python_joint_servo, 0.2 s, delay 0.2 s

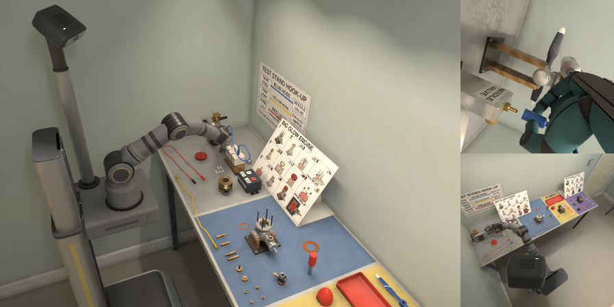R joints 2 55 25 78 -92 -33 -19, 641 285 124, 82 33 -46, -35 94 6, 1, tips 15 27 90, 16 44 92, 5 38 53. Torso joints 575. Base. Camera -25 -1198 1108, 34 75 -57, 92 -40 2
arm.servo_j([0.029, 0.955, 0.429, 1.366, -1.606, -0.583, -0.336])
arm.gripper.move(0.001)
arm.move_thumb(0.015, 0.027, 0.090)
arm.move_index(0.016, 0.044, 0.092)
arm.move_middle(0.005, 0.038, 0.053)
torso.move(0.575)
base.move(0.000, 0.000, 0.000)

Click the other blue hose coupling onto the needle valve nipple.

arm.servo_j([0.031, 0.981, 0.429, 1.356, -1.597, -0.589, -0.353])
arm.gripper.move(0.000)
arm.move_thumb(0.018, 0.051, 0.074)
arm.move_index(0.022, 0.022, 0.071)
